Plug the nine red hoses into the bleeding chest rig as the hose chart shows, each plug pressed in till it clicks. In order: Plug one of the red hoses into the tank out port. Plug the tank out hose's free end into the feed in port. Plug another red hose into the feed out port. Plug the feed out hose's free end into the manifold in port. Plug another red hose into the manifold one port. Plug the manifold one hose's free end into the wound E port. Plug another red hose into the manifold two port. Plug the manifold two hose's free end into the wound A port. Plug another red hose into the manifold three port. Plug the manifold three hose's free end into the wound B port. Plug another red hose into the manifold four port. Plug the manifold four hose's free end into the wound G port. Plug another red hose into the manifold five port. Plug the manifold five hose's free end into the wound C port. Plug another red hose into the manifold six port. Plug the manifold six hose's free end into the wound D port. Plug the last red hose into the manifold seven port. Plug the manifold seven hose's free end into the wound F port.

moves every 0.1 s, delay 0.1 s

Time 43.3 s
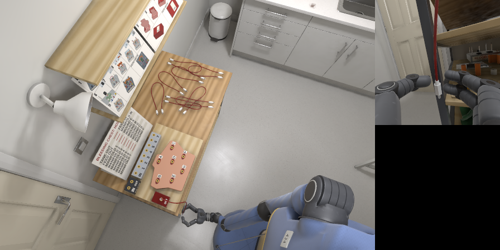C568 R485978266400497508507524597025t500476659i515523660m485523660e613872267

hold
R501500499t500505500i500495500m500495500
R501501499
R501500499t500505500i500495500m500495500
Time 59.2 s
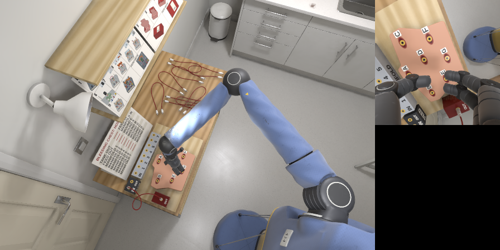C568 R476866332501600497566498425025t500475658i515523660m485523660e551727391

R506499501
R502499499
hold
hold
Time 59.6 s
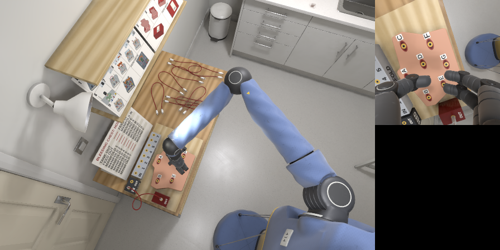C568 R479866334501600500569500428025t500475658i515523660m485523660e552726391

hold
B501498500
B502494500
B503489500
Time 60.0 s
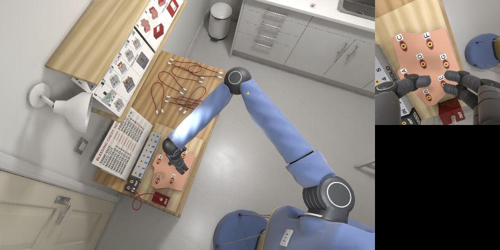C568 R479866334501600500569499428025t500475658i515523660m485523660e552726392

B505483500
B507478500
B508474500
B509470500
